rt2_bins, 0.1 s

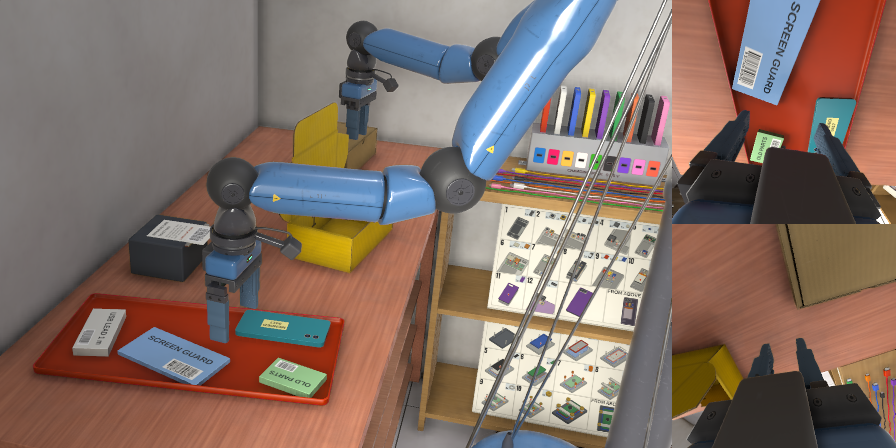R 645 -266 147, 1 1 -100, 0 -100 -1, 35. L 485 482 83, 1 -1 -100, 14 -99 1, 93. Base. Camera -100 1320 725, 40 -81 -43, -89 -46 4

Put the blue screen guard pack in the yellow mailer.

0 128 128 128 128 128 128 161 127 130 129 128 128 128 2 128 128 128
